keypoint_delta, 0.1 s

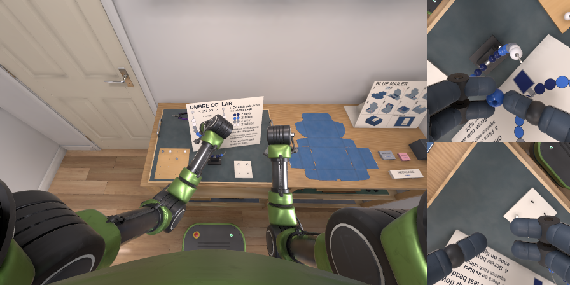R 278 741 377, 0 100 -1, -68 0 -74, 20, tips 0 -19 129, 12 18 131, -12 18 131. L -23 761 430, 0 100 0, -66 0 75, 5, tips 0 12 128, 12 -11 130, -12 -10 130. Base. Camera 1769, 0 87 50, 100 0 0

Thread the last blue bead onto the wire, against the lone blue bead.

R500500500503500503497500497t500500500i500500500m500500500 L556501498504501496498501504t500497499i500504498m500501499 B500500500
